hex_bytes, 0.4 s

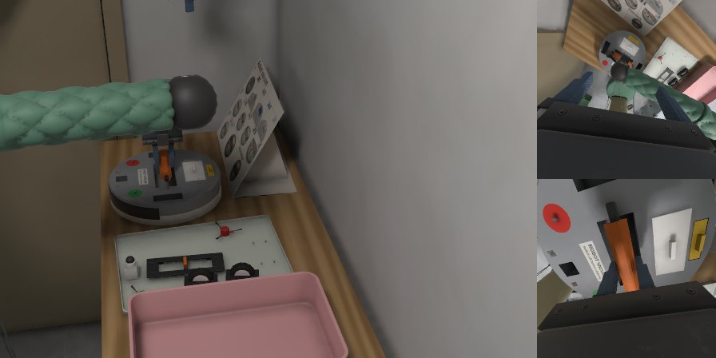R -300 1033 1864, 0 100 0, 98 0 18, 29. L -231 574 1894, 0 100 0, 50 0 -87, 110. Camera 1921, 0 50 86, 100 0 0

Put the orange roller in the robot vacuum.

8277E98488008007FFD1F8018028008008007FF000
